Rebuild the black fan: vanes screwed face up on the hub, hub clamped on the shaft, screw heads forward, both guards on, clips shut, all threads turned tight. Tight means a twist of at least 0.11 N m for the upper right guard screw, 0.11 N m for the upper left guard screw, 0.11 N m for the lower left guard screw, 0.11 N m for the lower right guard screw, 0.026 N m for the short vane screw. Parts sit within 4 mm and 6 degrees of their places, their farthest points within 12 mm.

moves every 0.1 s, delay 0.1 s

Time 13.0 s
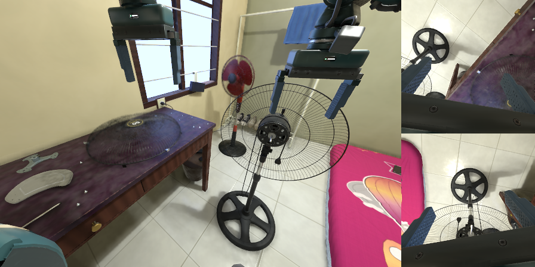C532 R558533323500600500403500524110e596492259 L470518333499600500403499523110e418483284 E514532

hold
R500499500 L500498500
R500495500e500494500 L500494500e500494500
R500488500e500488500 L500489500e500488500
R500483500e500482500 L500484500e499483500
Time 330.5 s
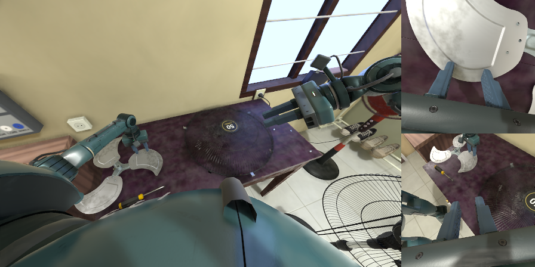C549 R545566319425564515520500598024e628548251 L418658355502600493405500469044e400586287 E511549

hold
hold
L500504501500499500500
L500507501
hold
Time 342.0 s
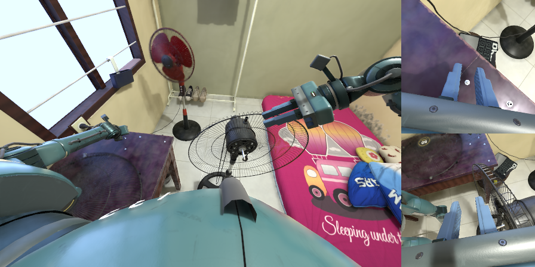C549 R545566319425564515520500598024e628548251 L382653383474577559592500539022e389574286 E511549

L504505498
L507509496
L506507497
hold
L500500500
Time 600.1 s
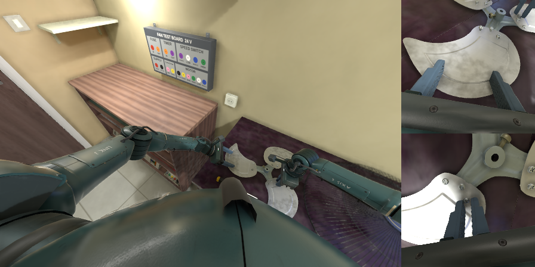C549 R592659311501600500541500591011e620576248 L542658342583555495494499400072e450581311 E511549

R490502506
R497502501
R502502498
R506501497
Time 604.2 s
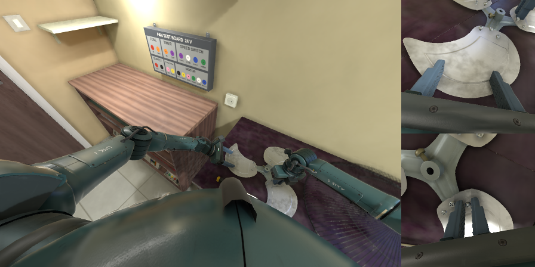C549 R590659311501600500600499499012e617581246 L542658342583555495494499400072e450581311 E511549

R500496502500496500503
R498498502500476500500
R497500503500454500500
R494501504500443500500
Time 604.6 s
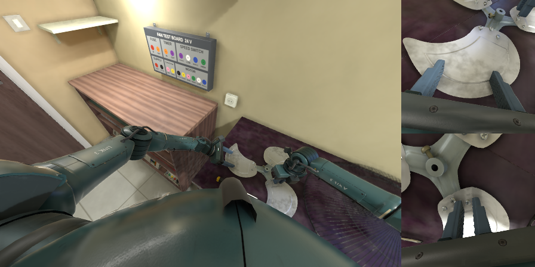C549 R590657311501600500600499505015e618580246 L542658342583555495494499400072e450581311 E511549

R492501505499442500500
R491501505499441500500
R492501505500441501500
R493502504500442501500
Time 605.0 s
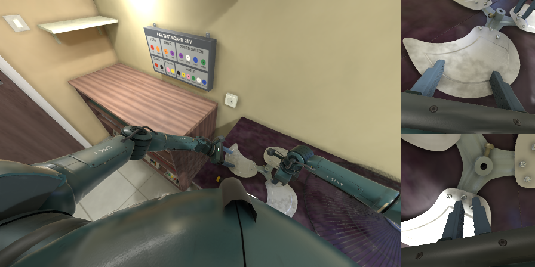C549 R587657313501600500557499582015e618577250 L542658342583555495494499400072e450581311 E511549

R496502503500446500500
R498502502499465500500
R500502502499486500500
hold
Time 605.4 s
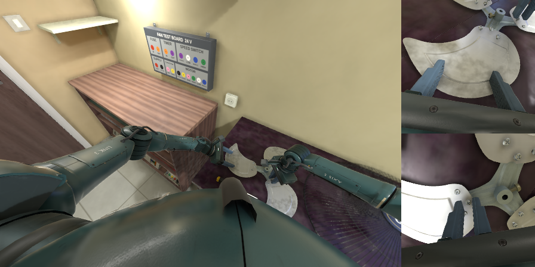C549 R585657314501600500489500599015e618575253 L542658342583555495494499400072e450581311 E511549

hold
hold
R500502501
R500505501
R500507501
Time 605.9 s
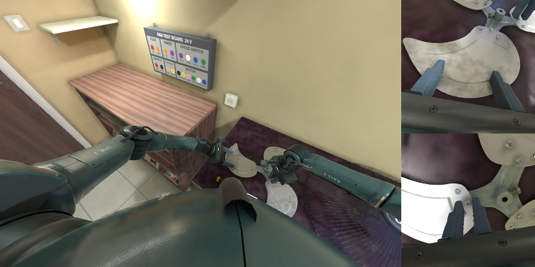C549 R585657314501600500487500599015e618575253 L542658342583555495494499400072e450581311 E511549

R501507501500500500500
R501507502
R501507502
R500501501
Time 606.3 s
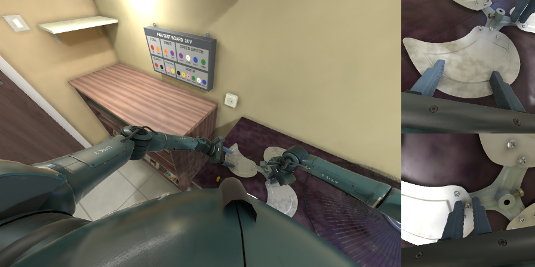C549 R585659314501600500487500599015e617576253 L542658342583555495494499400072e450581311 E511549

hold
hold
hold
hold
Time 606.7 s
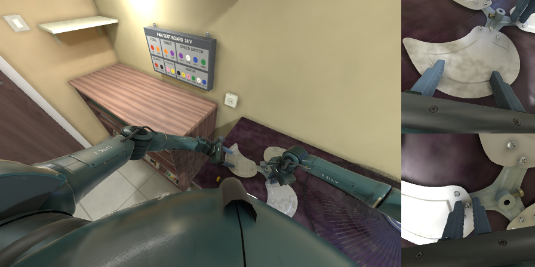C549 R585659314501600500487500599015e617576253 L542658342583555495494499400072e450581311 E511549

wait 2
R501501502
R501501502500500501500
hold
R501503501
R501504501
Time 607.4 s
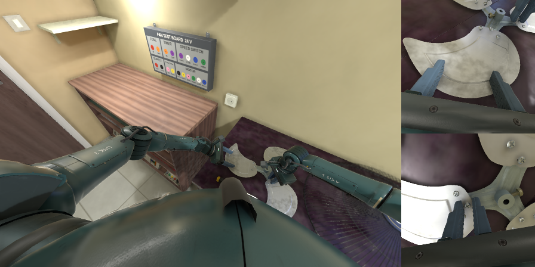C549 R585659314500600500487500599015e618576253 L542658342583555495494499400072e450581311 E511549

R501505501
R501501501
hold
hold
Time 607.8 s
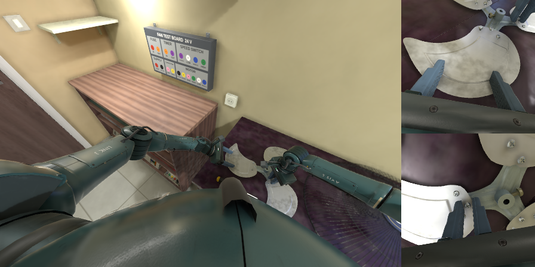C549 R585659314500600500487500599015e618576253 L542658342583555495494499400072e450581311 E511549

R500502502
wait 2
R497501500500500500497
R495500500
R496501499
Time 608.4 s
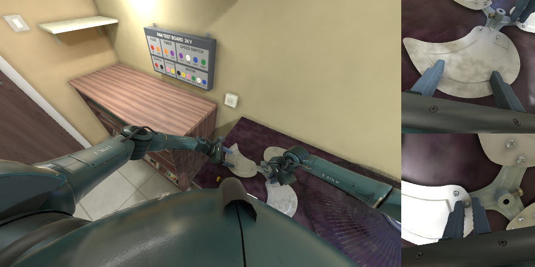C549 R585659314500600501487500599012e617576253 L542658342583555495494499400072e450581311 E511549

R500501499
R506502499
R510501502
R508502504
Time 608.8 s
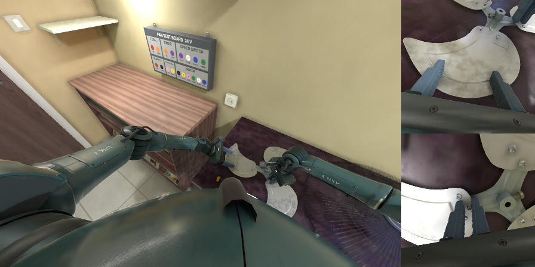C549 R584659313500600501487499599012e618576253 L542658342583555495494499400072e450581311 E511549

R503502506
R495501505
R491501501
R492501499
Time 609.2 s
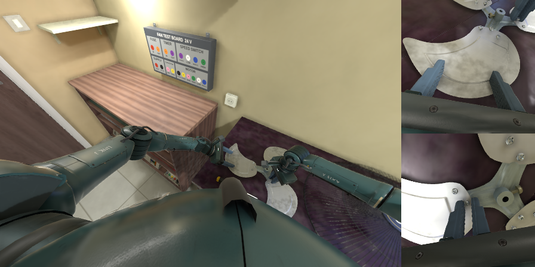C549 R586659314501600500487500599012e617576253 L542658342583555495494499400072e450581311 E511549

R498501497
R506501498
R510501501
R508501504
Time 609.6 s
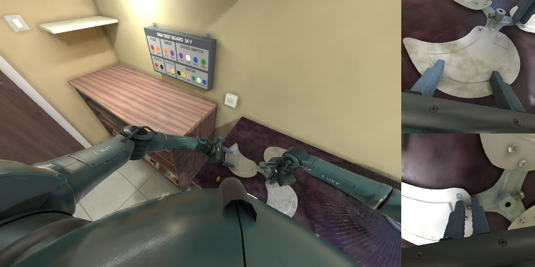C549 R584659313500600501487499599012e618576253 L542658342583555495494499400072e450581311 E511549

R503501506
R495501505
R491502501
R492502499
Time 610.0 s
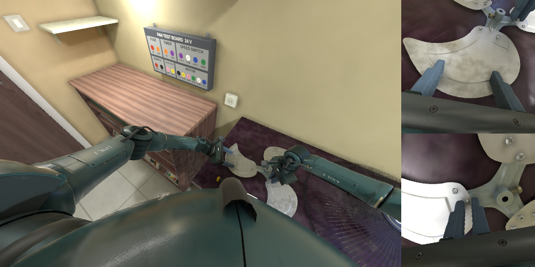C549 R586659314501600500487500599012e618576253 L542658342583555495494499400072e450581311 E511549

R498501497
R506501498
R510502501
R508502504
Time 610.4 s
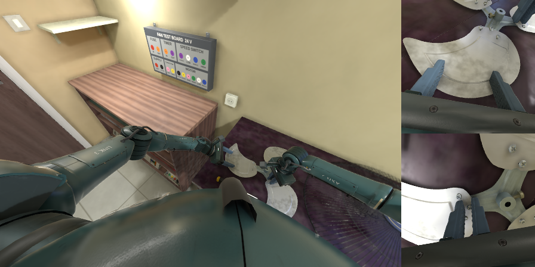C549 R584659313500600501487499599012e618576253 L542658342583555495494499400072e450581311 E511549

R503502506
R495501505
R491501501
R492501499
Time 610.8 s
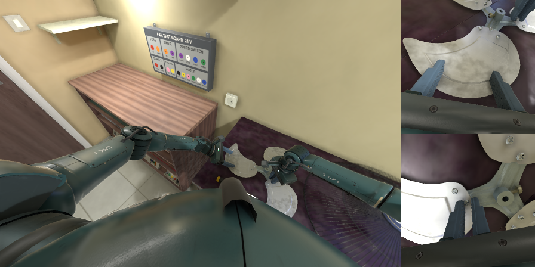C549 R586659314501600500487500599012e617576253 L542658342583555495494499400072e450581311 E511549

R498501497
R506501498
R510502501
R508502504
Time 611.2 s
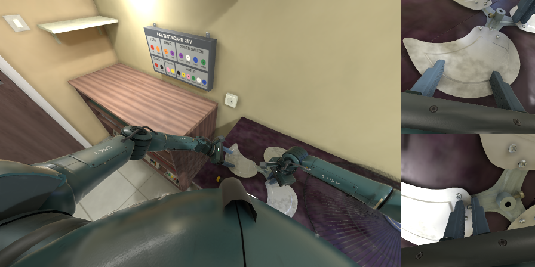C549 R584659313500600501487499599012e618576253 L542658342583555495494499400072e450581311 E511549

R503502506
R495501505
R491501501
R492501499
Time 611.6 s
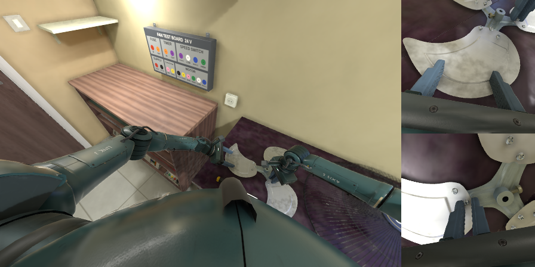C549 R586659314501600500487500599012e617576253 L542658342583555495494499400072e450581311 E511549

R497501497
R505501498
R510501501
R509502504
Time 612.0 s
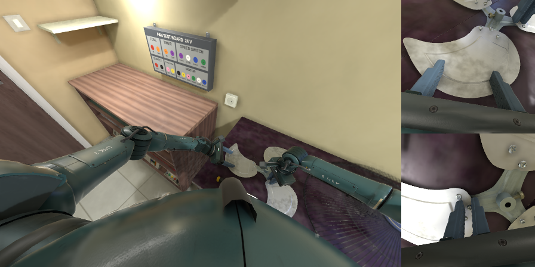C549 R584659313500600501487499599012e618576253 L542658342583555495494499400072e450581311 E511549

R503502506
R495501505
R491501501
R492501499
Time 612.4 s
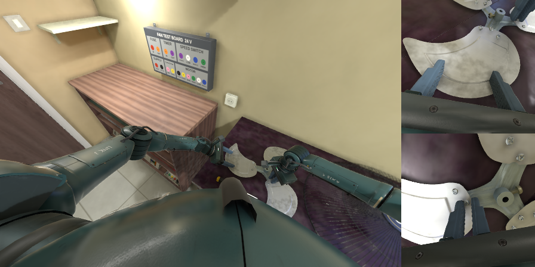C549 R586659314501600500487500599012e617576253 L542658342583555495494499400072e450581311 E511549

R498501497
R506501498
R510501501
R508501504
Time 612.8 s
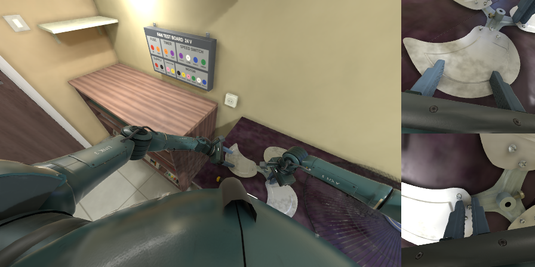C549 R584659313500600501487499599012e618576253 L542658342583555495494499400072e450581311 E511549

R503502506
R495502505
R491501502
R492501500
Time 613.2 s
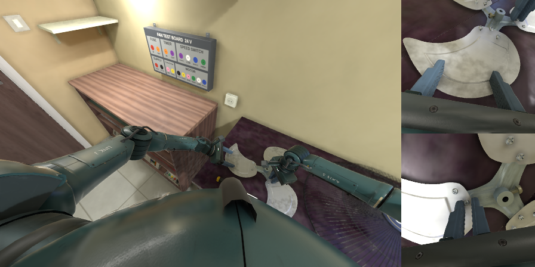C549 R586659314501600500487500599012e617576253 L542658342583555495494499400072e450581311 E511549

R497501500
R502501500
R505501501
hold
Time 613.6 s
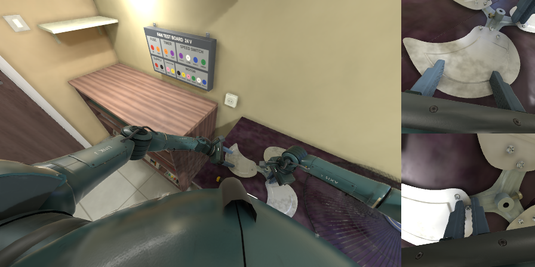C549 R584659314501600501487499599012e617576253 L542658342583555495494499400072e450581311 E511549

hold
hold
R499502501
R498503500
R498503499
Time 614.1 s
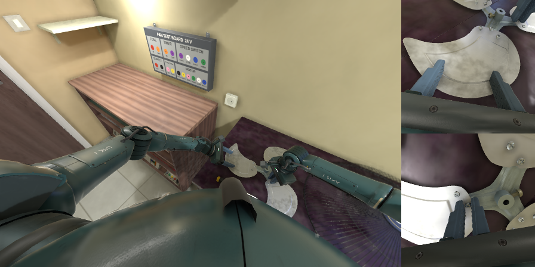C549 R585659314500600501487499599012e618576253 L542658342583555495494499400072e450581311 E511549

R500502499
R505501500
R509501502
R508501504
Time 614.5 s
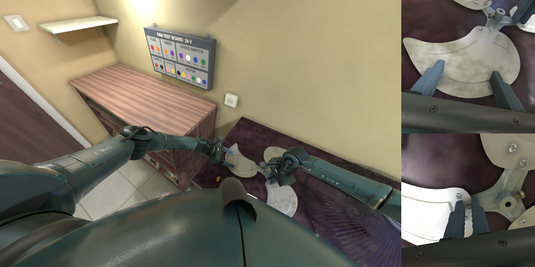C549 R584659313500600501487499599012e618576253 L542658342583555495494499400072e450581311 E511549

R503501506
R495501505
R491501502
R493501499
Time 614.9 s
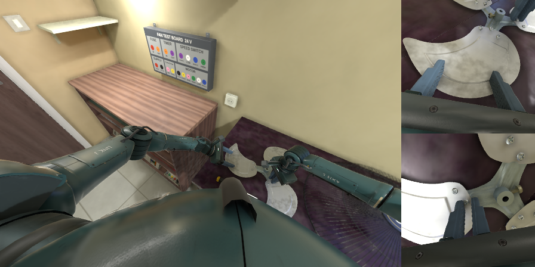C549 R586659314501600500487500599012e617576253 L542658342583555495494499400072e450581311 E511549

R498501497
R505502498
R509502501
R508502504
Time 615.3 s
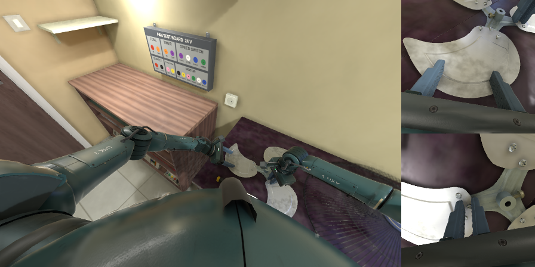C549 R584659313500600501487499599012e618576253 L542658342583555495494499400072e450581311 E511549

R503502506
R495501505
R491501502
R492501499
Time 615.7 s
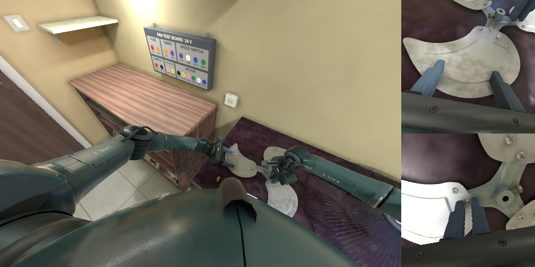C549 R586659314501600500487500599012e618576253 L542658342583555495494499400072e450581311 E511549

R497501497
R505501498
R510502501
R508502504
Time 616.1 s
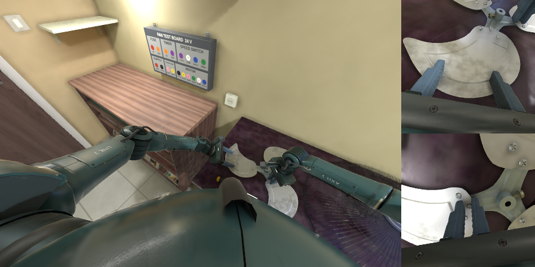C549 R584659313500600501487499599012e618576253 L542658342583555495494499400072e450581311 E511549

R503502506
R495501505
R491501502
R492501499
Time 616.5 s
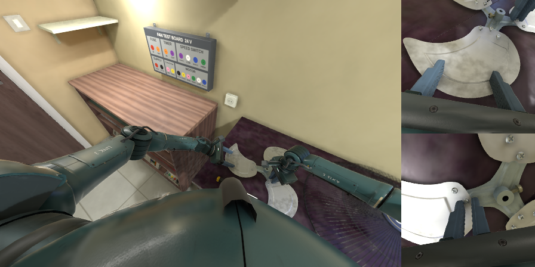C549 R586659314501600500487500599012e618576253 L542658342583555495494499400072e450581311 E511549

R497501497
R505502498
R510502501
R508502504
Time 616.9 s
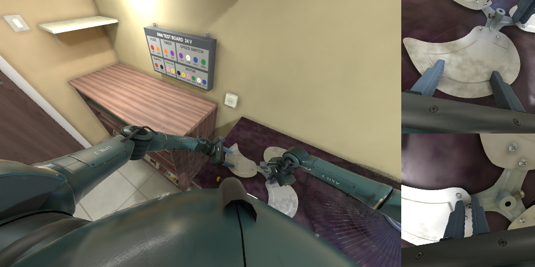C549 R584659313500600501487499599012e618576253 L542658342583555495494499400072e450581311 E511549

R503502506
R495501505
R491501502
R492501499
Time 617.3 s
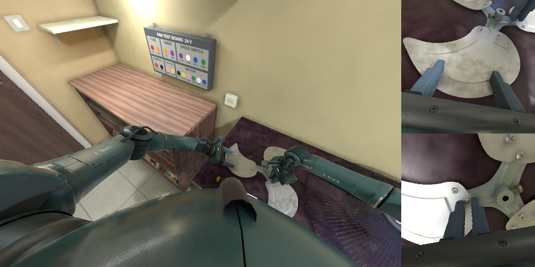C549 R586659314501600500487500599012e618576253 L542658342583555495494499400072e450581311 E511549

R497501497
R505502498
R510502501
R509502504
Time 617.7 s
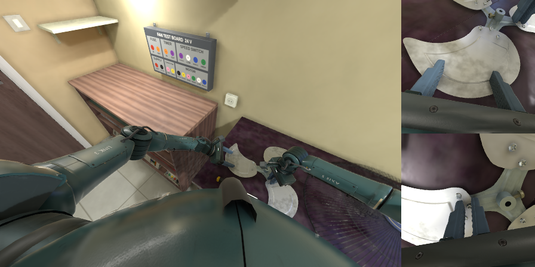C549 R584659313500600501487499599012e618576253 L542658342583555495494499400072e450581311 E511549

R503502506
R495501505
R491501502
R492501499
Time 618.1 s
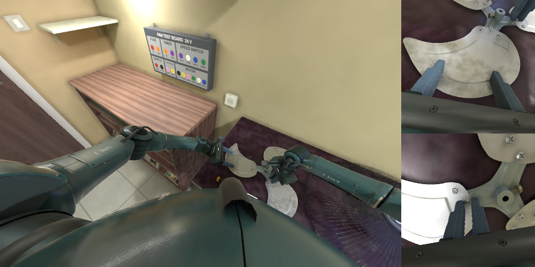C549 R586659315501600500487500599012e617576253 L542658342583555495494499400072e450581311 E511549

R497501497
R505502498
R510502501
R508502504
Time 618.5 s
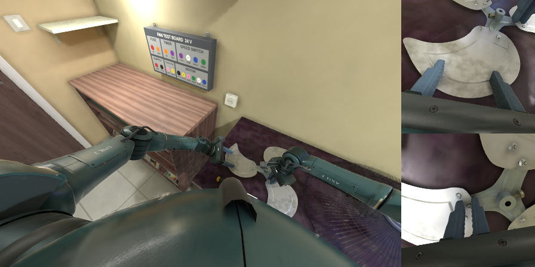C549 R584659314500600501487499599012e618576253 L542658342583555495494499400072e450581311 E511549

R503501506
R495501505
R491501501
R491501500
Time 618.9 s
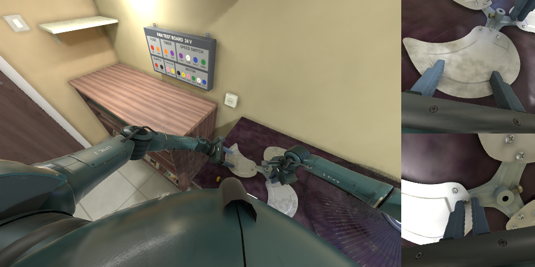C549 R586659314501600500487500599012e617576253 L542658342583555495494499400072e450581311 E511549

R496502499
R502502500
R506502501
hold
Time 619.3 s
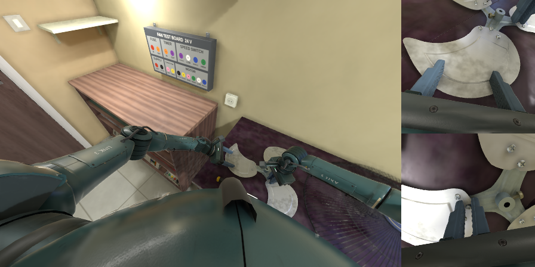C549 R584659314500600501487499599012e617576253 L542658342583555495494499400072e450581311 E511549

hold
hold
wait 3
R500503502
R499503502
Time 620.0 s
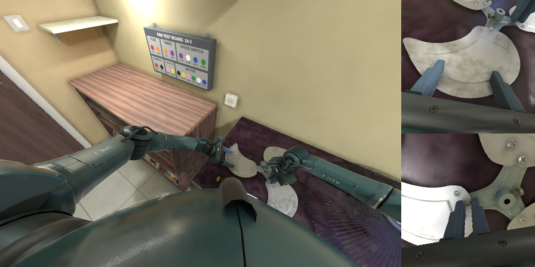C549 R585659314500600501487499599012e618576253 L542658342583555495494499400072e450581311 E511549

hold
hold
R500503501500500500495
hold
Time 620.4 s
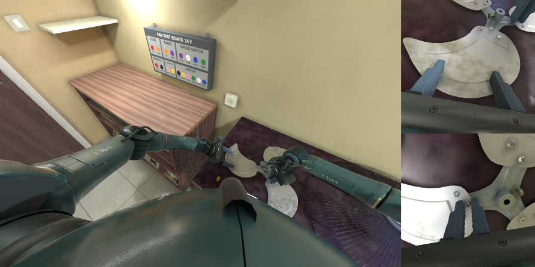C549 R585659314501600500487500599012e617576253 L542658342583555495494499400072e450581311 E511549

hold
R499503501499500501497
R499503502499502501500
R499503502500519501500
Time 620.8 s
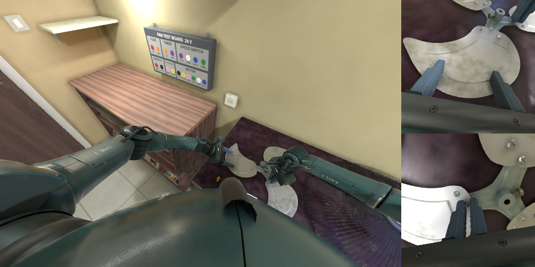C549 R585659314501600500487500599008e617576253 L542658342583555495494499400072e450581311 E511549

R499503502500539500500
R499503502500550500500
R499503502500553501500
R500503502500553501500
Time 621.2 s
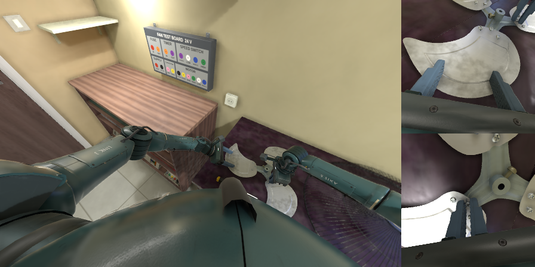C549 R585659314501600500541500591008e617578252 L542658342583555495494499400072e450581311 E511549

R500503502500552501500
R500503501500535500500
R501503501500515500500
hold
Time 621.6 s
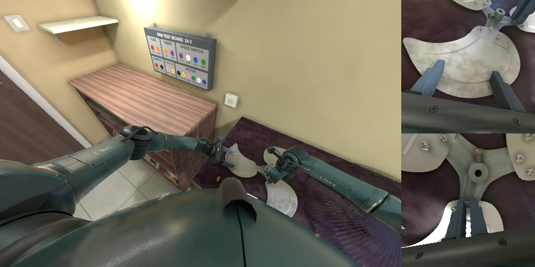C549 R585659314501600501584499554008e616581250 L542658342583555495494499400072e450581311 E511549

hold
R501503501499501500503
hold
hold
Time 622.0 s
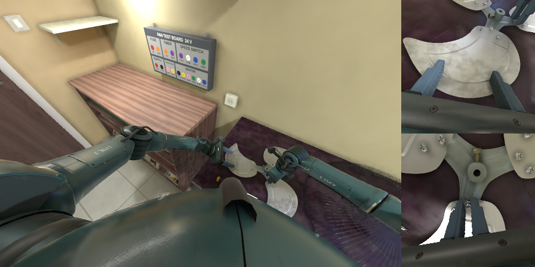C549 R585659314500600500585499553011e616581250 L542658342583555495494499400072e450581311 E511549

hold
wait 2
R501494501
R501486501
R501484501
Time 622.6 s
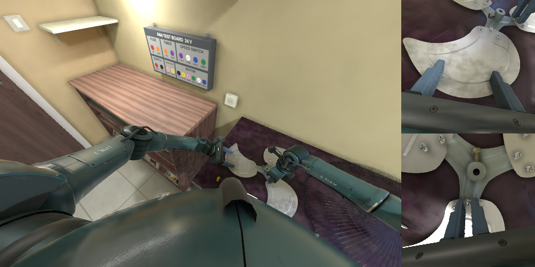C549 R585657314501600500585499552011e616581250 L542658342583555495494499400072e450581311 E511549

R499488501500496500504
R495493505500481500500
R489497511500465500500
R480500518499457500500
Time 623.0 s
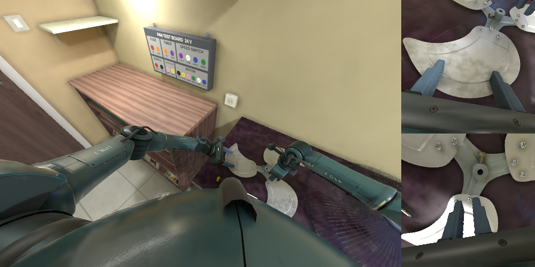C549 R584652315501600501579499562015e617578251 L542658342583555495494499400072e450581311 E511549

R473501523499454500500
R470502525500454500500
R471502525500455500500
R477501520500454500500
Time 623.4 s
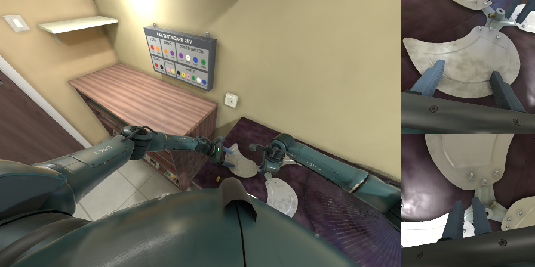C549 R572652324501600500518500598015e611579261 L542658342583555495494499400072e450581311 E511549

R484502514500454500500
R493510507500455500500
R498516503500458500500
R501513501500473500500
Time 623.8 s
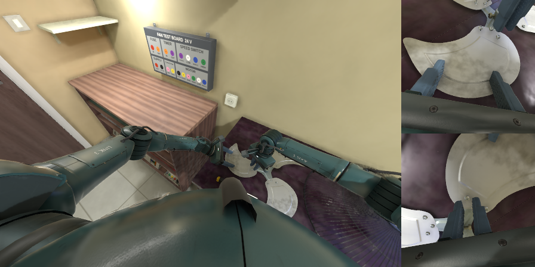C549 R566654329501600500453500588015e606578269 L542658342583555495494499400072e450581311 E511549

hold
R500502502500498501500
hold
hold
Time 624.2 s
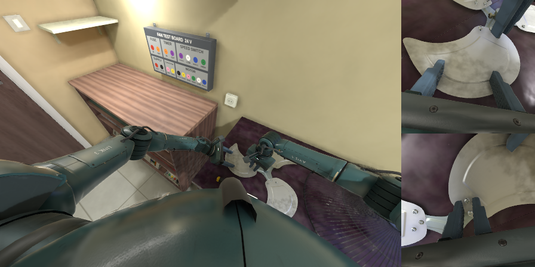C549 R566656329500600501439500579015e605578270 L542658342583555495494499400072e450581311 E511549

hold
R500502500
R499502499
R499504499499500499500
R500505500
R500506501
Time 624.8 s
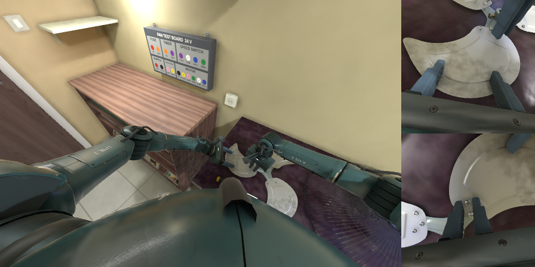C549 R566657328500600501439500579015e605578270 L542658342583555495494499400072e450581311 E511549

R500506501
R500507501
R500507501
R501507501
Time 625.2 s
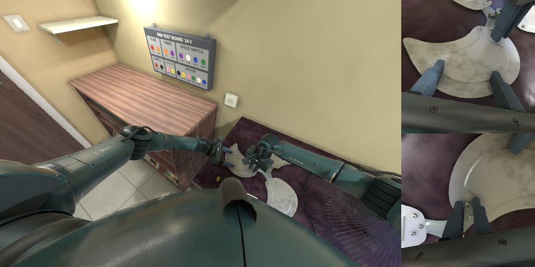C549 R566658328501600500439501579015e604579270 L542658342583555495494499400072e450581311 E511549

R501507501
R501501501
hold
hold
